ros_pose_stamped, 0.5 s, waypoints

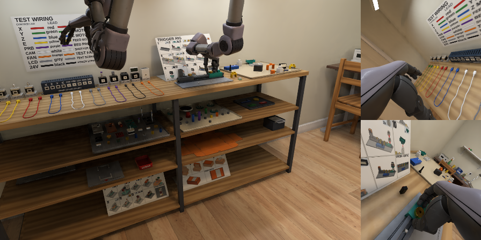R 434 -429 909, 0 0 -100, -3 -100 0, 35, tips 14 23 125, 23 71 125, 5 74 125, -11 40 65, -27 38 59. L 472 334 1141, 12 23 -97, -62 -74 -25, 96, tips 15 12 123, 26 -105 124, 5 -106 125, -16 -106 122, -40 -102 103. Base. Camera -711 622 1236, 75 -52 -39, -59 -81 -5
right_pose: {position: {x: 0.4339, y: -0.4290, z: 0.9087}, orientation: {x: -1.000, y: 0.016, z: -0.002, w: 0.002}}
right_gripper: {position: 0.0347}
right_thumb: {thumb_x: 0.0144, thumb_y: 0.0228, thumb_z: 0.1246}
right_index: {index_x: 0.0226, index_y: 0.0706, index_z: 0.1251}
right_middle: {middle_x: 0.0050, middle_y: 0.0742, middle_z: 0.1251}
right_ring: {ring_x: -0.0113, ring_y: 0.0400, ring_z: 0.0653}
right_little: {little_x: -0.0271, little_y: 0.0378, little_z: 0.0587}
left_pose: {position: {x: 0.4724, y: 0.3342, z: 1.1406}, orientation: {x: -0.933, y: 0.336, z: -0.017, w: 0.128}}
left_gripper: {position: 0.0960}
left_thumb: {thumb_x: 0.0150, thumb_y: 0.0120, thumb_z: 0.1231}
left_index: {index_x: 0.0259, index_y: -0.1054, index_z: 0.1244}
left_middle: {middle_x: 0.0050, middle_y: -0.1062, middle_z: 0.1253}
left_ring: {ring_x: -0.0161, ring_y: -0.1063, ring_z: 0.1217}
left_little: {little_x: -0.0397, little_y: -0.1020, little_z: 0.1032}
base: {forward: 0.0000, left: 0.0000, turn_left: 0.000}

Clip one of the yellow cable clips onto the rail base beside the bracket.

right_pose: {position: {x: 0.4338, y: -0.4288, z: 0.9317}, orientation: {x: -1.000, y: 0.015, z: -0.003, w: 0.002}}
right_gripper: {position: 0.0332}
right_thumb: {thumb_x: 0.0140, thumb_y: 0.0227, thumb_z: 0.1247}
right_index: {index_x: 0.0224, index_y: 0.0709, index_z: 0.1258}
right_middle: {middle_x: 0.0050, middle_y: 0.0709, middle_z: 0.1251}
right_ring: {ring_x: -0.0114, ring_y: 0.0400, ring_z: 0.0657}
right_little: {little_x: -0.0272, little_y: 0.0377, little_z: 0.0594}
left_pose: {position: {x: 0.4724, y: 0.3341, z: 1.1406}, orientation: {x: -0.933, y: 0.336, z: -0.017, w: 0.128}}
base: {forward: 0.0000, left: -0.0002, turn_left: 0.000}
